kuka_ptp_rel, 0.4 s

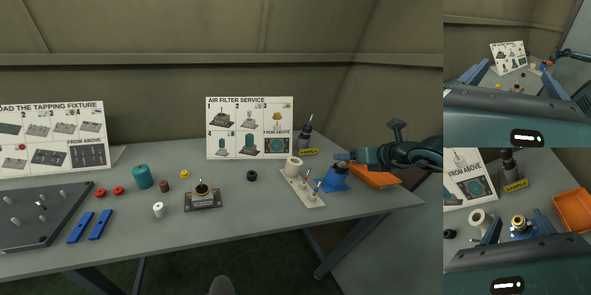R joints 59 87 -59 110 -115 43 31, 533 -438 141, 79 2 -62, 3 -100 0, 66. L joints 13 53 63 141 -65 80 3, 278 279 384, 74 -67 -7, -68 -73 -12, 110. Torso joints 378. Base. Head 0 33. Camera 119 0 446, 84 0 -54, 0 -100 0

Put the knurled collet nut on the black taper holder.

R: PTP_REL {A1 3.10, A2 0.76, A3 3.76, A4 4.43, A5 7.45, A6 9.36, A7 -7.05}
L: PTP_REL {A1 -0.05, A2 0.04, A3 -0.24, A4 -0.05, A5 -0.16, A6 -0.13, A7 -0.08}
